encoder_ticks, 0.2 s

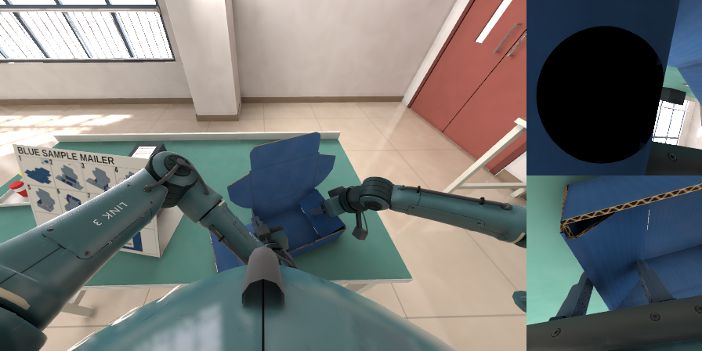R joints 59 61 -86 116 53 -49 40, 443 -193 63, 38 29 -88, -42 90 12, 59. L joints 74 -7 -131 104 24 -115 147, 393 23 69, 87 29 -39, -32 95 -1, 2. Torso joints 436. Base. Head 0 46. Camera 108 0 566, 70 0 -72, 0 -100 0
2715,2739,1069,3368,2650,1486,2508,59,2893,1973,557,3232,2318,741,3715,2,436,0,0,2048,2048,2570

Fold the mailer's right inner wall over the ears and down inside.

2679,2711,1063,3380,2482,1436,2624,58,2883,1965,546,3214,2315,743,3716,0,436,0,0,2048,2048,2570
